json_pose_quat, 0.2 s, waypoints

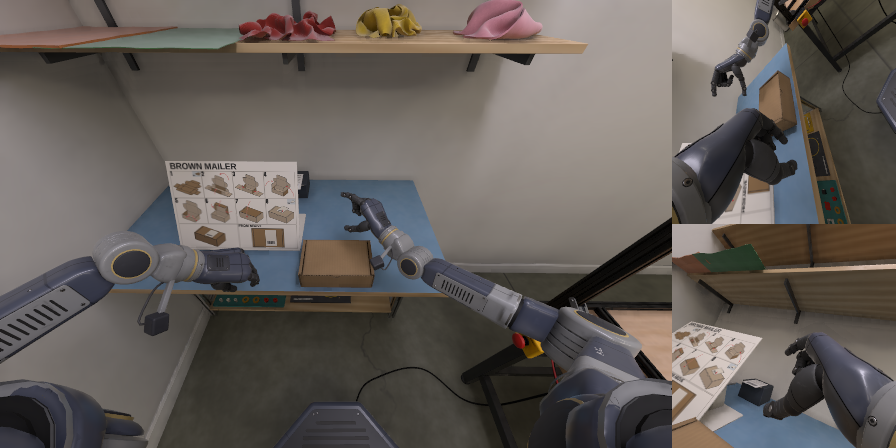R 602 -30 990, 60 68 -43, 50 11 86, 58, tips 15 -3 124, 15 97 125, 6 44 74, -10 41 66, -21 39 60. L 385 220 949, 23 8 -97, -31 95 1, 16, tips 15 -25 124, 15 -69 126, 6 -44 74, -10 -40 66, -21 -39 59. Base. Head 0 45. Camera 113 1 1429, 71 0 -71, 0 -100 0
{"right": {"position": [0.602, -0.030, 0.990], "rotation": [0.110, 0.415, 0.736, 0.524], "gripper": 0.058, "thumb": [0.015, -0.003, 0.124], "index": [0.015, 0.097, 0.125], "middle": [0.006, 0.044, 0.074], "ring": [-0.010, 0.041, 0.066], "little": [-0.021, 0.039, 0.060]}, "left": {"position": [0.385, 0.220, 0.949], "rotation": [0.119, -0.153, 0.981, 0.023], "gripper": 0.016, "thumb": [0.015, -0.025, 0.124], "index": [0.015, -0.069, 0.126], "middle": [0.006, -0.044, 0.074], "ring": [-0.010, -0.040, 0.066], "little": [-0.021, -0.039, 0.059]}, "base": [0.000, 0.000, 0.000], "head": [-0.002, 0.786]}

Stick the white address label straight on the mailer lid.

{"right": {"rotation": [0.112, 0.414, 0.738, 0.520], "gripper": 0.059, "thumb": [0.015, -0.004, 0.124], "index": [0.016, 0.096, 0.125], "middle": [0.007, 0.044, 0.073], "ring": [-0.010, 0.041, 0.064]}, "left": {"rotation": [0.118, -0.153, 0.981, 0.021], "gripper": 0.017, "thumb": [0.015, -0.025, 0.125], "middle": [0.006, -0.043, 0.074], "ring": [-0.010, -0.040, 0.065], "little": [-0.021, -0.040, 0.058]}, "base": [0.056, -0.017, 0.063], "head": [-0.004, 0.786]}
